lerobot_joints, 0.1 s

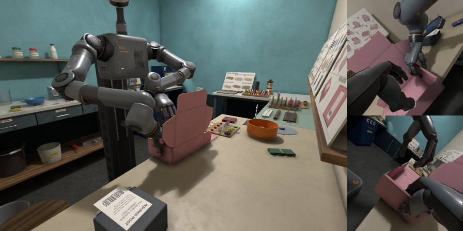R joints 31 46 -33 78 98 -73 -78, 554 -217 864, 0 13 -99, -2 99 13, 18, tips 18 33 125, 25 69 126, 6 67 127, -14 63 122. L joints 61 25 -89 107 13 -75 91, 485 -127 949, 14 -3 -99, -94 31 -14, 49, tips 17 -14 124, 27 -79 125, 6 -80 125, -16 -80 121. Torso joints 747. Base. Camera 962 -664 1204, -59 75 -30, 79 62 -1
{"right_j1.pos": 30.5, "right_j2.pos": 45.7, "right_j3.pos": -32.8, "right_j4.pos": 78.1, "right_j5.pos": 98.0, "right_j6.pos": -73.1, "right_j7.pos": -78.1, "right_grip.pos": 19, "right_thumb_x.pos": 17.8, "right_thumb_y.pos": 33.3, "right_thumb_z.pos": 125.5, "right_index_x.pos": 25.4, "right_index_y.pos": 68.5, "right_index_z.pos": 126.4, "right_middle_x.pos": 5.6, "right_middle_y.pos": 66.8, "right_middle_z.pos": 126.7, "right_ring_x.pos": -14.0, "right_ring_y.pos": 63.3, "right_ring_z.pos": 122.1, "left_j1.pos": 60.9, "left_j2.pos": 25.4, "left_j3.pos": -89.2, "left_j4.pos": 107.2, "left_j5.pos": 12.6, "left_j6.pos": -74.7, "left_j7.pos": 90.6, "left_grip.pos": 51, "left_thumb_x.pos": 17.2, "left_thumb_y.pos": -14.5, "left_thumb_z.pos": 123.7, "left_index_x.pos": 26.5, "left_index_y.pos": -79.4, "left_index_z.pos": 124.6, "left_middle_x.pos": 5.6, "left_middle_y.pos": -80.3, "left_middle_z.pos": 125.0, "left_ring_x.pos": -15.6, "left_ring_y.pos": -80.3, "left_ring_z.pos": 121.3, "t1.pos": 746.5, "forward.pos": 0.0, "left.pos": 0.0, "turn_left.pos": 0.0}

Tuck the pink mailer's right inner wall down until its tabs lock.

{"right_j1.pos": 30.7, "right_j2.pos": 46.0, "right_j3.pos": -33.1, "right_j4.pos": 78.1, "right_j5.pos": 98.4, "right_j6.pos": -72.9, "right_j7.pos": -78.2, "right_grip.pos": 3, "right_thumb_x.pos": 17.8, "right_thumb_y.pos": 46.5, "right_thumb_z.pos": 122.1, "right_index_x.pos": 24.4, "right_index_y.pos": 62.3, "right_index_z.pos": 125.1, "right_middle_x.pos": 5.6, "right_middle_y.pos": 62.2, "right_middle_z.pos": 125.3, "right_ring_x.pos": -13.2, "right_ring_y.pos": 58.6, "right_ring_z.pos": 120.5, "left_j1.pos": 63.7, "left_j2.pos": 30.7, "left_j3.pos": -86.5, "left_j4.pos": 107.9, "left_j5.pos": 26.5, "left_j6.pos": -64.6, "left_j7.pos": 78.2, "left_grip.pos": 52, "left_thumb_x.pos": 17.2, "left_thumb_y.pos": -13.6, "left_thumb_z.pos": 123.7, "left_index_x.pos": 26.6, "left_index_y.pos": -79.4, "left_index_z.pos": 124.5, "left_middle_x.pos": 5.6, "left_middle_y.pos": -80.0, "left_middle_z.pos": 124.9, "left_ring_x.pos": -15.7, "left_ring_y.pos": -79.7, "left_ring_z.pos": 121.3, "t1.pos": 746.6, "forward.pos": 0.0, "left.pos": 0.0, "turn_left.pos": 0.0}
